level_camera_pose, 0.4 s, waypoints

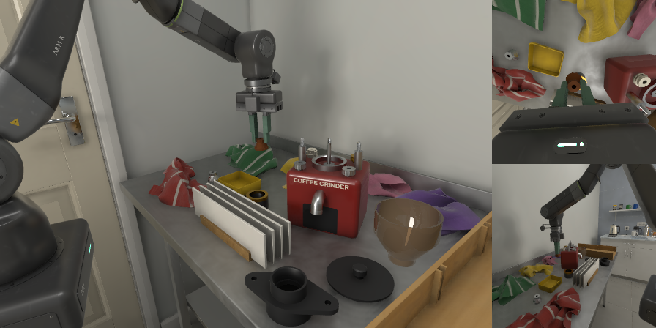R 24 221 784, 0 100 0, 87 0 -48, 23. Base. Camera 396, -2 35 94, 100 7 0
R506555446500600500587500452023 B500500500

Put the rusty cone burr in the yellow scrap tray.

R489577463500600500587500452013
